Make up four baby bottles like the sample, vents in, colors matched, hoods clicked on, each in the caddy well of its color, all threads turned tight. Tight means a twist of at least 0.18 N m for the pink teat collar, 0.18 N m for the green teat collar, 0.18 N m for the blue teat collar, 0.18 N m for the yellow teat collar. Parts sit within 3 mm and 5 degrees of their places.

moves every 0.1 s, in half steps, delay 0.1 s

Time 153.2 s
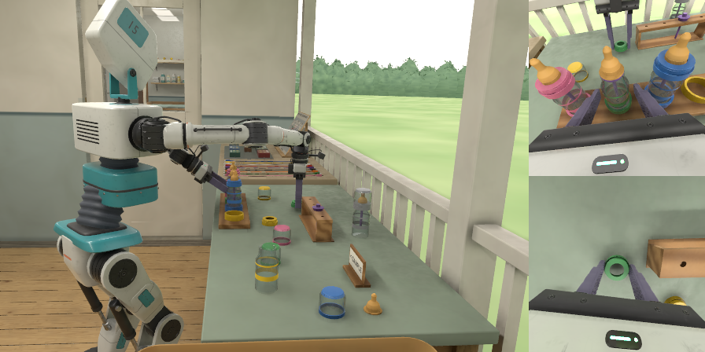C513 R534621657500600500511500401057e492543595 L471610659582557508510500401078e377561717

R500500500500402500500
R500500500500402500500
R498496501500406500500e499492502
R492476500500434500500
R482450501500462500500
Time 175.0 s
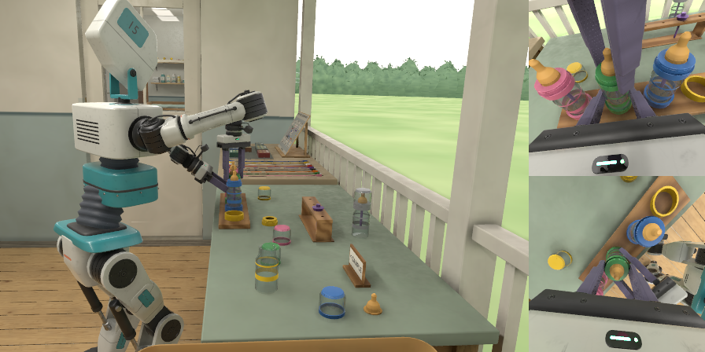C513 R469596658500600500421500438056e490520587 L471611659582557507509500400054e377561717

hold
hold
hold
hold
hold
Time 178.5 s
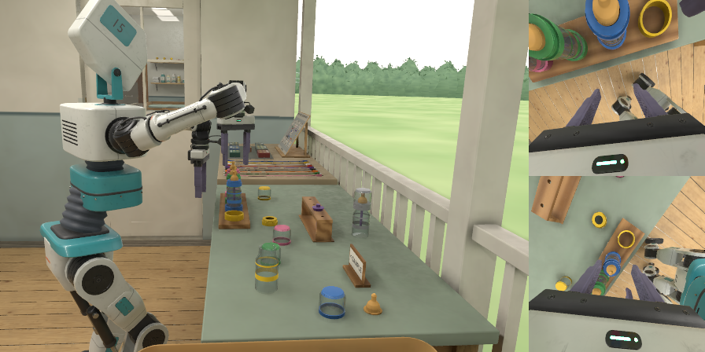C513 R470575615500600500411500454070e466515540 L437607628500600500493500400078e391545687

B442504428
L500500500 B442504428
B445504432
B450503439
B458502448
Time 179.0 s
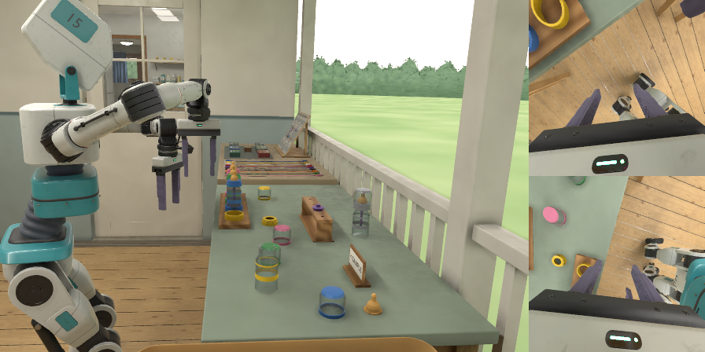C513 R444575567500600500402500479070e421515496 L415607588500600500467500406078e387545658

B468501459
R503502503 B479501473
L503500503 B490500488
R504502505 B498500493
B501500487
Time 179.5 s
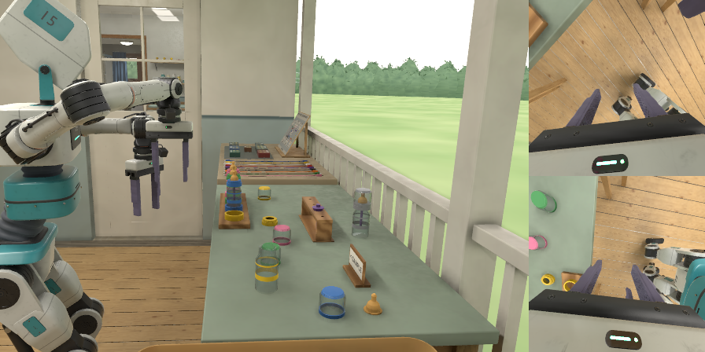C513 R432575553500600500401500488070e403515484 L406606577500600500458500409078e384544648

B501500474
R497498497 B500500462
B500500451
R499500498 B500500442
B499500435
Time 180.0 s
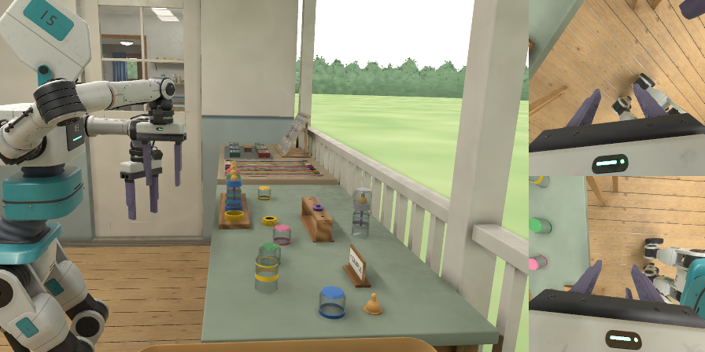C513 R429575538500600500400500501070e393515475 L406606565500600500447500415078e392545640

R499500498 L499500498 B499500430
B500500426
B500500424
B500500424
B500500426
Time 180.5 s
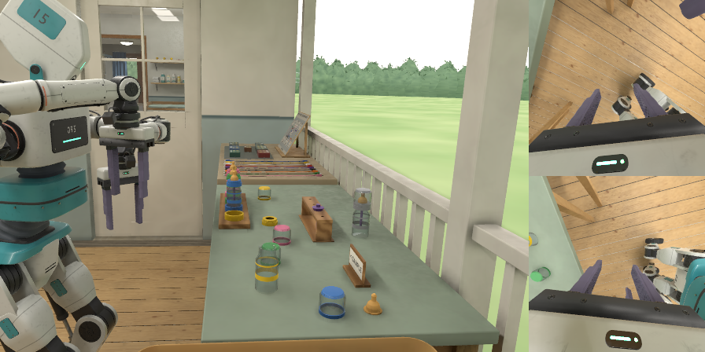C513 R411575504500600500405500531070e355515455 L398607537500600500424500435078e408545611

B500500430
B500500435
R500500500 B500500443
B500500452
B500500463
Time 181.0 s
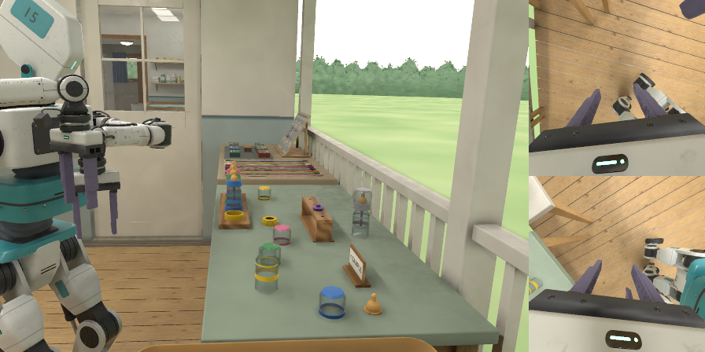C513 R392575483500600500415500553070e325515448 L386606518500600500411500455078e413544588

R502500501 L501500502 B500500474
B500500485
L502500501 B502500497
R501500502 B509500509
B520500521
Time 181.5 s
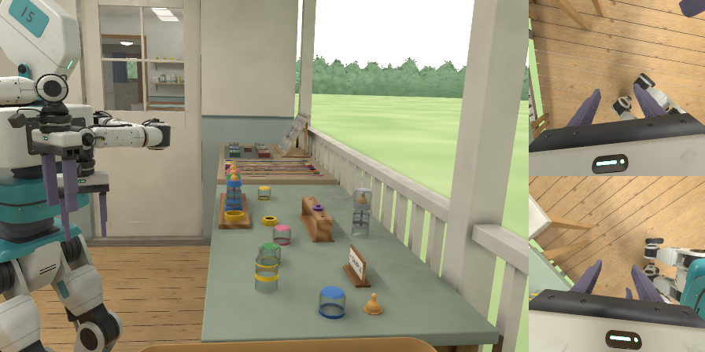C513 R388574480500600500417500557070e319515448 L384606515500600500409500459078e414544583

R504502501 B531501532
L504502501 B541501542
R504502501 B550502550
B556503557
B561504563
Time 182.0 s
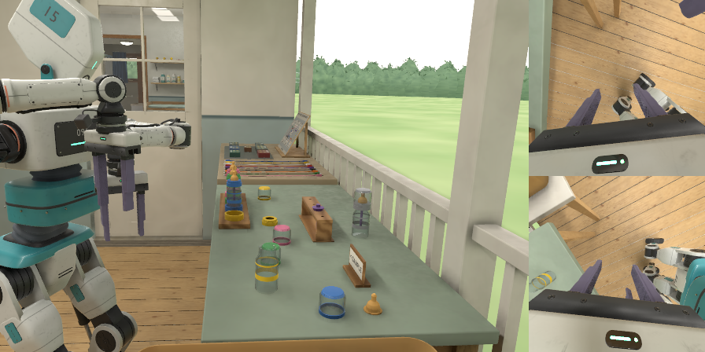C513 R426575486500600500409500541070e366515443 L416606520500600500417500444078e435545593

R501500502500498500500 B564504567
L501500502500498500500 B566504568
B566504567
B563504565
B558504561
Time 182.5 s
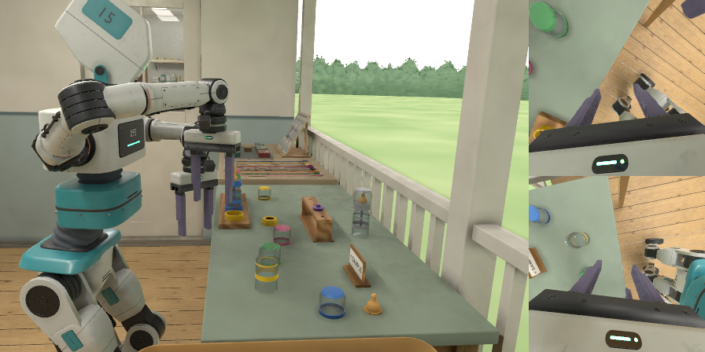C513 R480575507500600500401500516070e432515450 L462607538500600500435500424078e461545613

B552503554
L498500499 B545502546
B536501537
B526500527
R498498499 L498498499 B515500516
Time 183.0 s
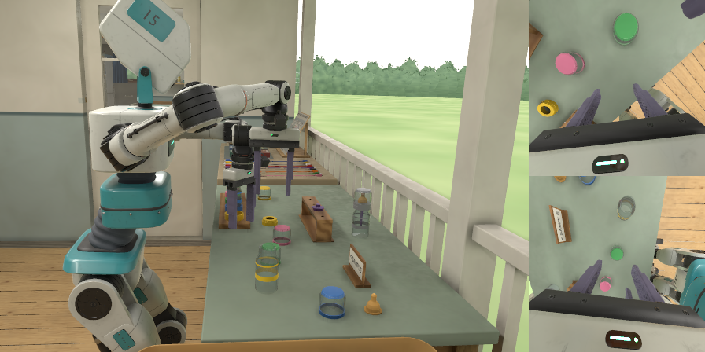C513 R511575528500600500400500500070e473515463 L488607555500600500448500415078e474545629

R497498497 L497498497500502500500
hold
hold
R500500500500502500500
hold
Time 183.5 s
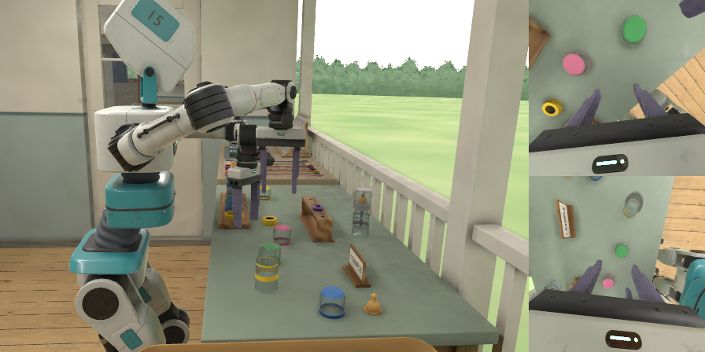C513 R512575529500600500400500499070e475515464 L488607556500600500448500415078e475545629

hold
hold
R500500500500468500510 L514488506500500500503
R500500500500436500500 L533474513
R500500500500426500500 L557472522502500499500
R499502496500428500500 L574480530
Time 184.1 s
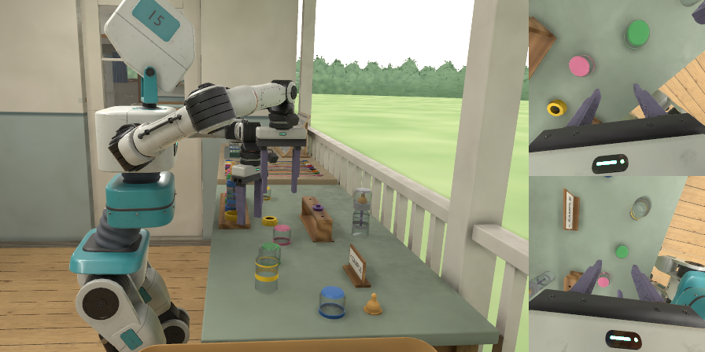C513 R512575529500600500405500469080e476517464 L494603558500600500448500415078e475542630

R497504478500448500500 L581488532
R492508454500470500500 L581496532
R489514430500474500500 L571508526
R486520414500470500500 L555520521
R485524409500468500500e443534438 L531530512
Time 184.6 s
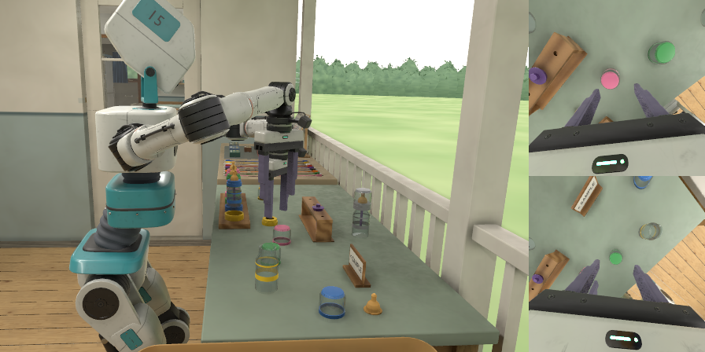C513 R510577517500600500425500434080e468523453 L514602566499600500448500415081e475543629

R484526407500468500500e441534445 L509534503
R485528409500466500500 L500530500
R486532412498468501500 L500520500
R488536426498472501500 L500510500
R491538444498476501500 L500504500
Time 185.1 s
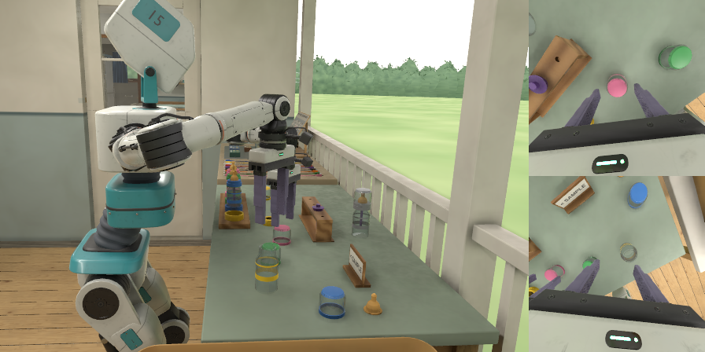C513 R506585493500600501449501414080e452534440 L516609566500600501448500415081e475546629

R495538470498486501500
R500536492
R500528500
R500520500500500500500
R500510500
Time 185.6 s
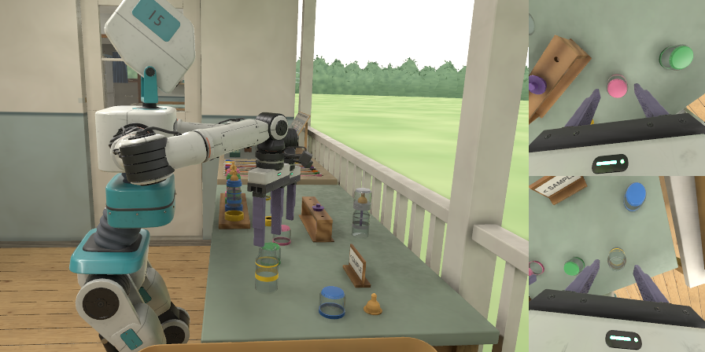C513 R505594487500600500456500410080e449537438 L516609567500600500448500414081e475546629

R500504500
hold
hold
R500526500 L500522500
R500554500 L498546501e499520502
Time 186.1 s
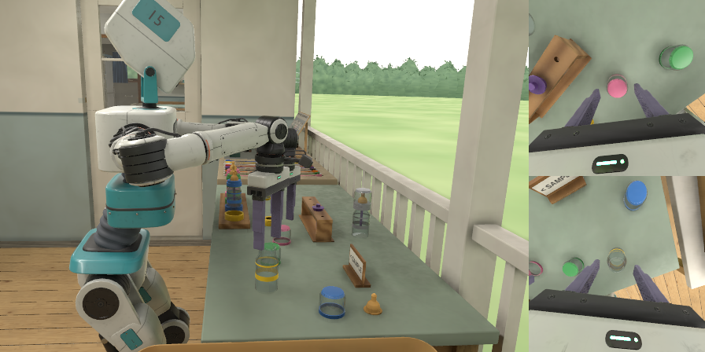C513 R505597487500600500456500410080e449538438 L516611566500600500448500415081e475547629

R500564500 L498554501e497524505
R501558502 L500548500e498522501
R498542501 L500536500e498516501
R498526501 L500524500
R500514500 L500512500
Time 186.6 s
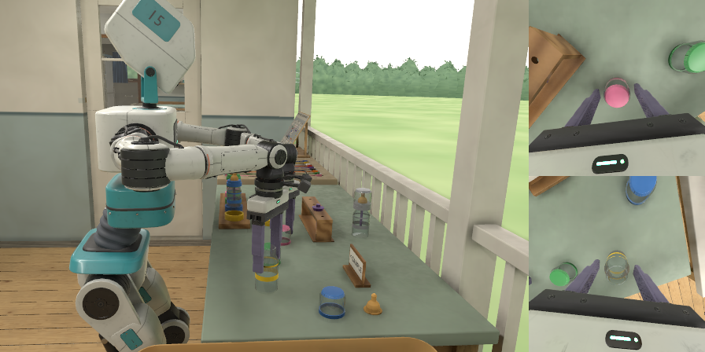C513 R505611487500600500457500410080e449540438 L516623567500600501448500415081e475552629

hold
hold
R500500500500500500460 L500500500498500501460
R500500500500500500460 L500500500498500501460
R500500500500500500460 L500500500500500500460
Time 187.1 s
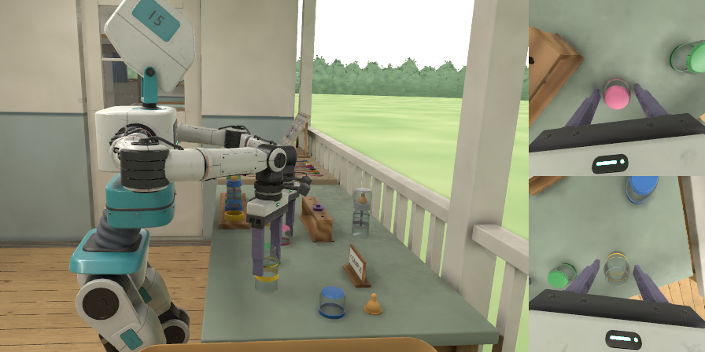C513 R505611487500600500456500410080e449541438 L516623567500600500448500415081e475552629

hold
R500500500500500500460 L500500500500500500460
R500500500500500500460 L500500500500500500460
R500498500500500500490 L500500500500500500490
R500498500500500500490 L500500500500500500490
R500500500500500500490 L500498500500500500490
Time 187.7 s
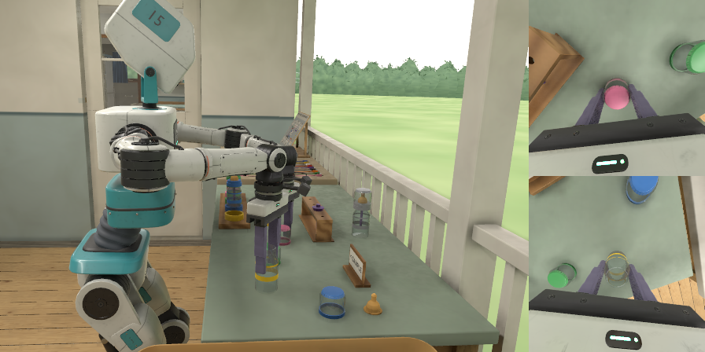C513 R505611487500600500457500410054e449541438 L516623566500600500448500415057e475552629

hold
L500500500
hold
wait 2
R498476507500496500500 L497476505
R495454518500492500500 L494450514
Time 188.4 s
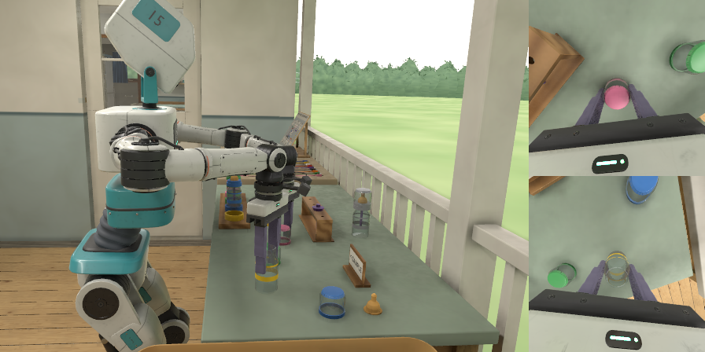C513 R505609488500600500457500409054e449540438 L516621567500600500448500415057e475552630

R489444547500482500500 L486432536
R482446577500470500500e540470521 L476426558
R476454593500466500500e552460532 L470428572
R473464598500466500500 L464434580
R474472600501464502500 L462442583e476470585
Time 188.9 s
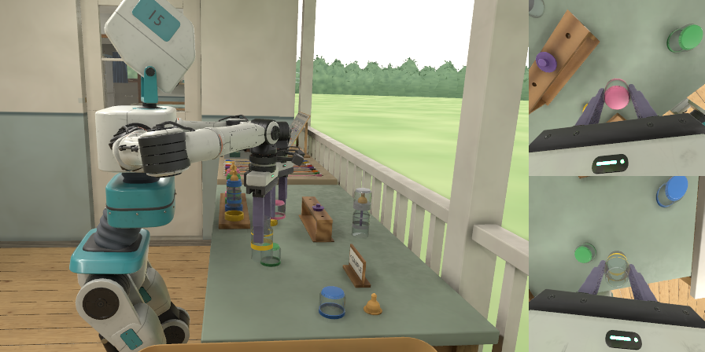C513 R500596508501600499482500402054e460532444 L510602582501600499448500415057e472543648

R475478602502464501500 L462446587
R473480604502466499500 L460450589
R473484604502466499500 L460454589
R473486602501464502500e557466579 L461456591e455478579
R475488602501464502500e553466584 L460458594e444462578
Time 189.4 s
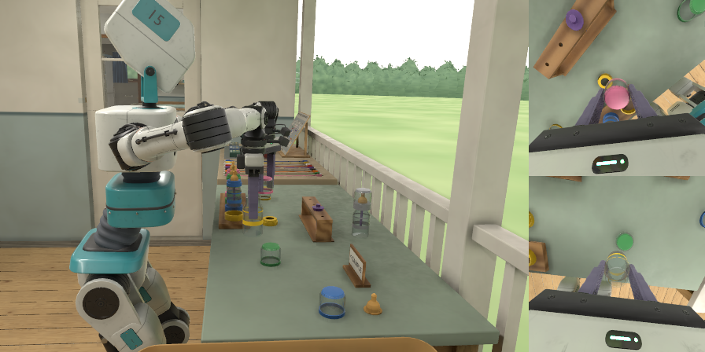C513 R493591536500600499516499401054e477523463 L499589606501600499448500415057e462537670

R475490604502466499500 L458460594e435466576
R473492604502466499500 L460462594
R473492604502466499500 L460466594e429480563
R475494604502464499500 L458468594e422476559
R473496604502464499500 L458468594e421490556
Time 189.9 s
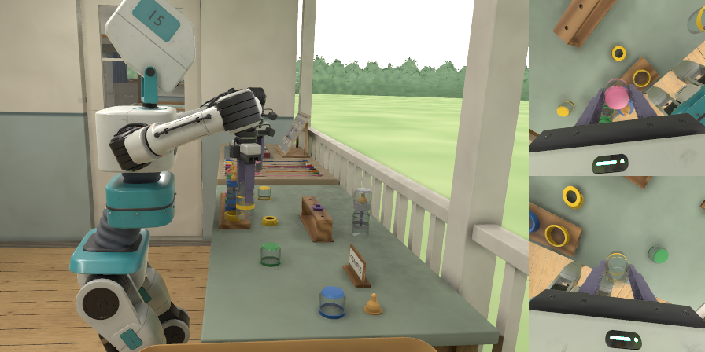C513 R486589565500600499548499412054e489517490 L488579632501600499448500415057e443530690

R473498604502466501500 L458470596e423502549
R475500604502466499500 L458472596e423504542
R475502604502466499500 L458476596
R473504604502466499500 L458478596
R475508602502466499500 L459480598
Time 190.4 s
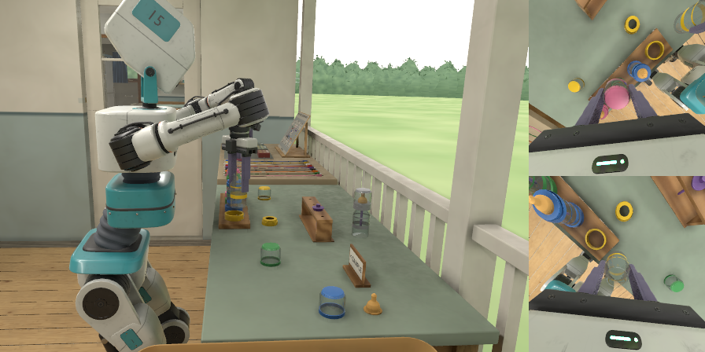C513 R478589593500600499574500432054e491517520 L477571659500600499448499415057e421532701

R479512588502468499500 L459484598
R484518570502474499500 L458492596
R493526538502486499500 L464506582e438512510
R499532511 L473518563
R502528499 L487526533
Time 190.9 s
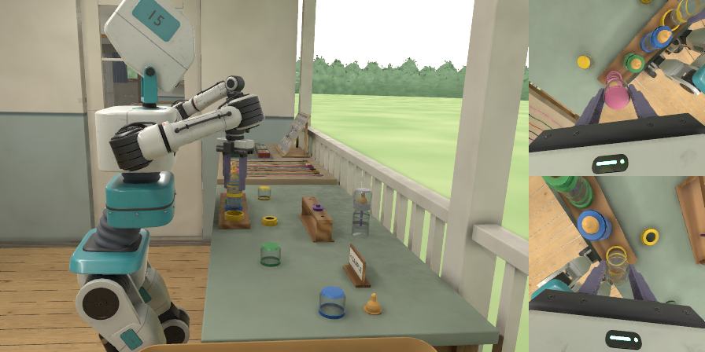C513 R474595609500600500585500448054e489522535 L467571682500600499448499415057e403537705

R501520498 L495532510
R500512500 L499530502
R500504500 L500520500
L500510500
hold
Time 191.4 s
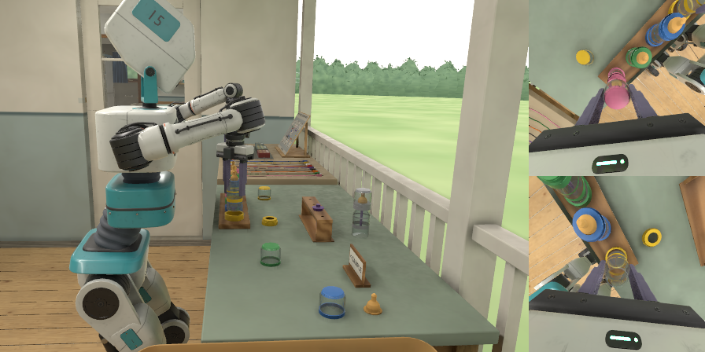C513 R474598608500600500585500447054e489523535 L466577684500600500448500415057e400539705

hold
hold
R498506501 L503526497
R499512502 L505552496
R499518502 L504552499
R500520500 L502540499
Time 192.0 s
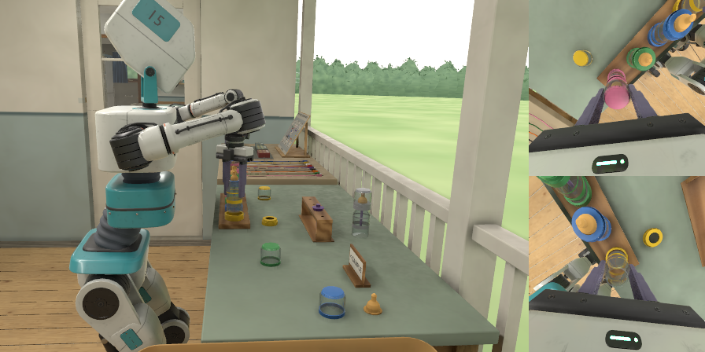C513 R474600609500600500585500447054e489524536 L467586683500600500448500415057e399540706

R500520500 L500532500
R500516500 L498528501
R501510502 L500532500
L500538500
L498524501
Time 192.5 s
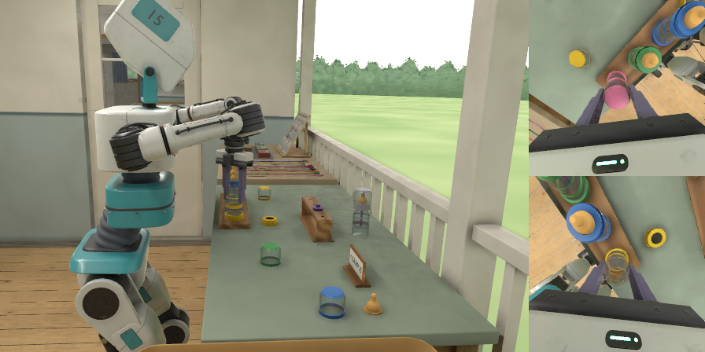C513 R474604609500600500585500447054e490526536 L467591683501600500448500415057e397541706

L498522501
L500510500
L500496500
L500488500
L500484500
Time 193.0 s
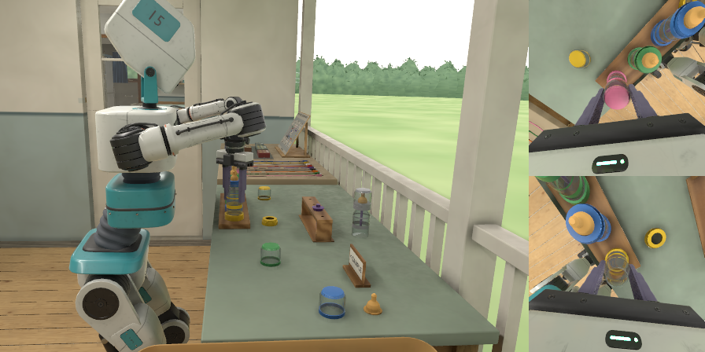C513 R474604609500600500585500447054e490526536 L467590683500600500448500415056e398541706

L500486500
hold
hold
hold
R499510498 L500506500
R499518498500500500519 L500512500
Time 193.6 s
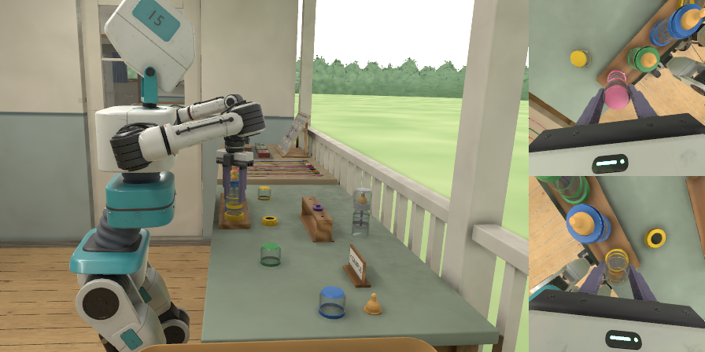C513 R474604609500600500585500447054e490526536 L467588683500600500448500415056e398541706

R500514500 L500512500
L500508500500500500517
hold
hold
hold
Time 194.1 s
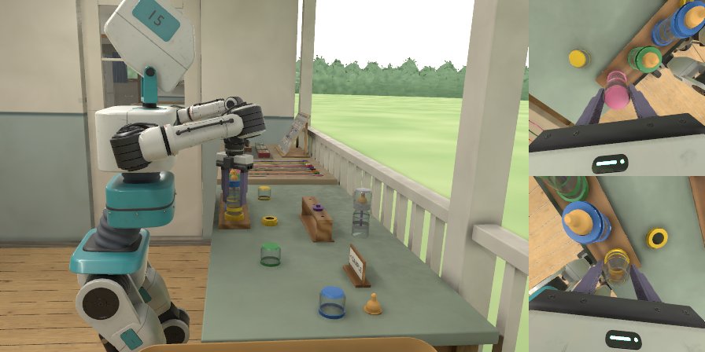C513 R474606609500600500585500447073e490527536 L467591683500600500448500415067e397541706

hold
hold
R500498500 L500498500
R500480500 L500482500
R500458500 L499464498
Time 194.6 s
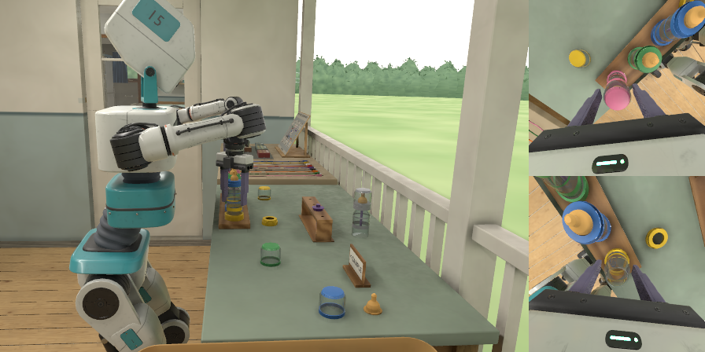C513 R474606609500600500585500447073e490526536 L467590683500600500448500415073e398541706

R502438499 L499446498
R500426500 L500436500
R500428500 L500440500
R500442500 L500450500500500500500
R500468500 L501472502
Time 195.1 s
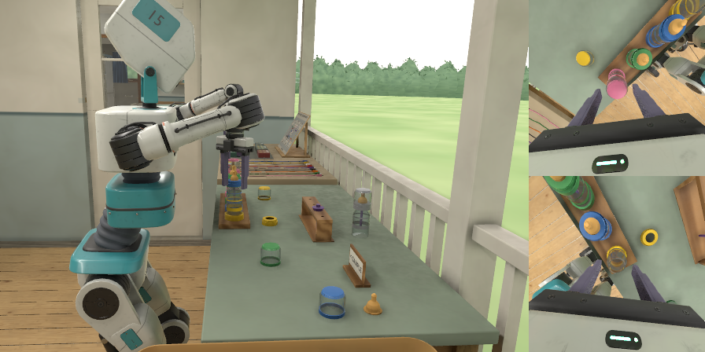C513 R474588609500600500585500447073e488518535 L467575683500600500448500415073e402538705

L500492500
hold
hold
hold
B500500499
B501500490
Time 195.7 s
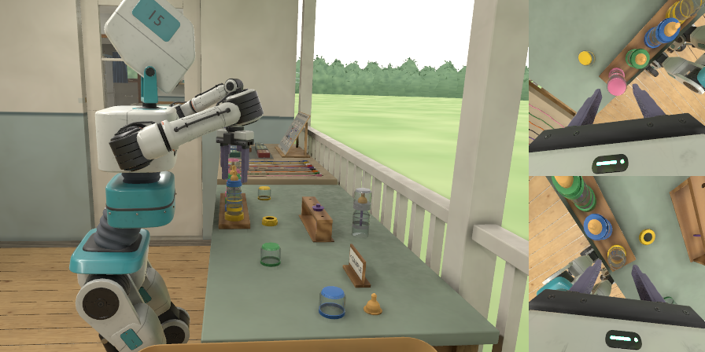C513 R474586609500600500585500447073e487518535 L467573683500600500448500415073e403538705

B503500473
R501500498 L504500499e498490499 B505500456
Le502494499 B507500444
R501500498 B507499439
L499502498 B507499441
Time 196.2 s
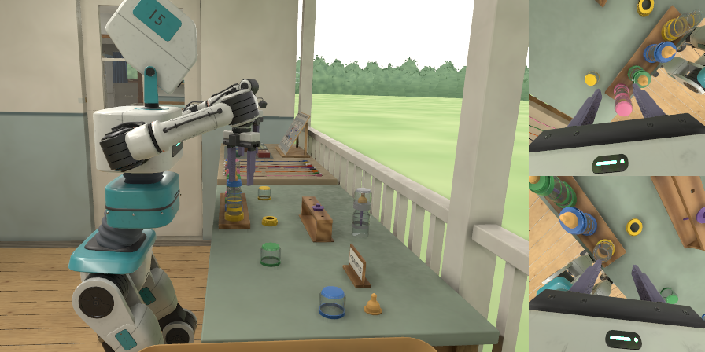C513 R483586595500600500575500434073e484518520 L488573670500600500434500424073e429537702

L499500498 B506500450
B504500465
L499500504 B502500483
L497500503
R499500502 L497500503
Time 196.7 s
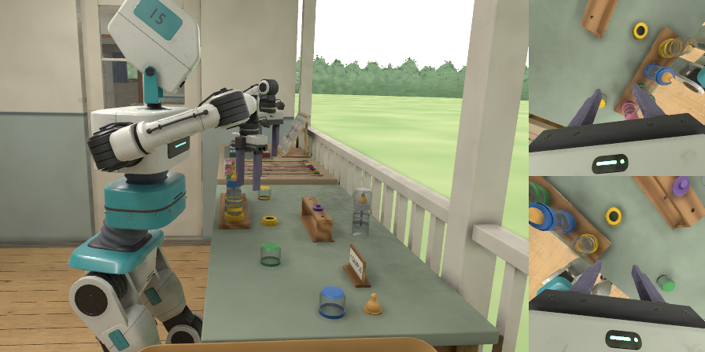C513 R488586585500600500567500426073e480518510 L501573659500600500426500432073e446537698

hold
hold
hold
R510500478500500500508 L501502477500500500506
R520502454 L501504449
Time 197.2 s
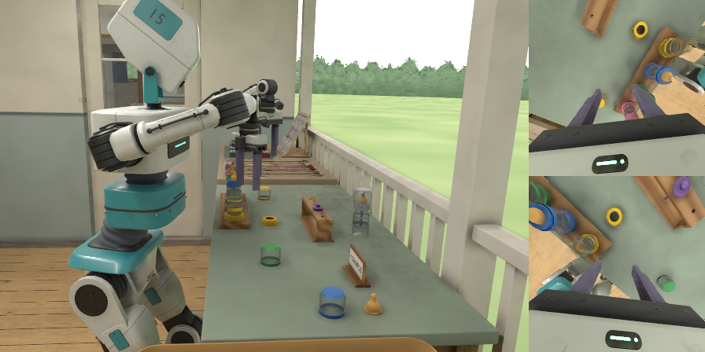C513 R488586584500600500567500426073e480518509 L501573658500600500427500432073e446537698

R530504428 L506506423
R538504413 L507510406
R543504407 L505514398
R543504407 L505514398
R540506406 L505516400e562482456
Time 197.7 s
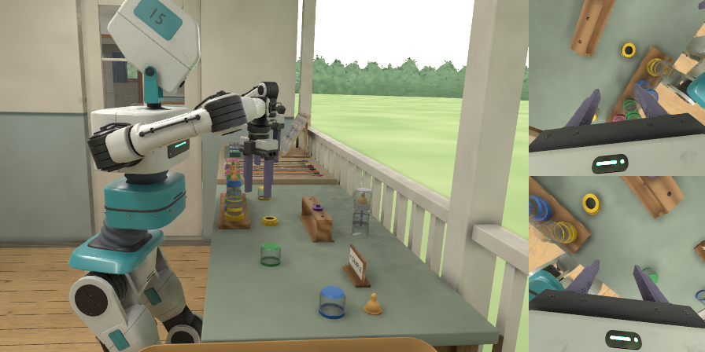C513 R498587561500600501567500426081e479520488 L502576633500600501427500432079e461534690

R540508406 L507516400e562480450
R542506406 L505516398
R543506407 L505518400
R541508408 L505518400
R541508408 L505516400
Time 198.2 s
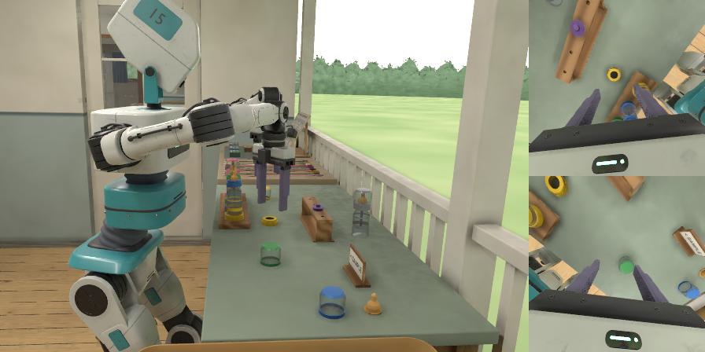C513 R510589536500600501567501426081e473525470 L503581605500600501427500432079e478531673

R540508406 L507518400e550490424
R540508406 L505520400
R543510407 L505520400
R543510407 L505520400
R541512408e479506471 L508522401
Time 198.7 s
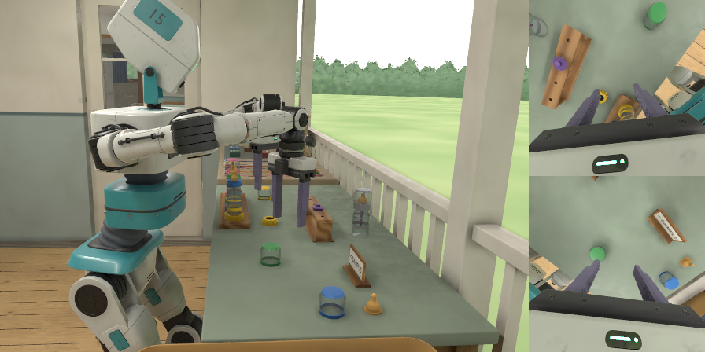C513 R521591510500600501567501426081e467529458 L505586577500600501427500432079e491529650

R541512408 L506522402
R541512408 L505524400
R541514408 L506524402e512506409
R541516408 L506526402e505504406
R541518408 L506528402e499508408
